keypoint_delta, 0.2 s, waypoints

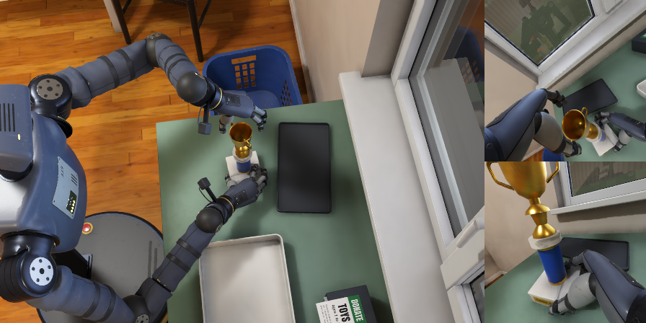R -67 1583 729, -4 63 78, 96 -19 20, 81, tips 16 0 126, 23 88 129, 4 104 126, -12 103 122, -28 99 105. L -61 1341 751, 2 100 0, -99 2 -12, 82, tips 15 2 124, 24 -95 125, 6 -96 126, -10 -40 66, -21 -39 59. Base. Camera 1607, -4 90 44, 100 4 0

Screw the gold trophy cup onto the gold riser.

R501500501512498502485506496t501536499i495496500m503479500r504486503l501500500 L497527496525499502470501496t500485500i500516500m500515500r500500500l500500500 B501500500
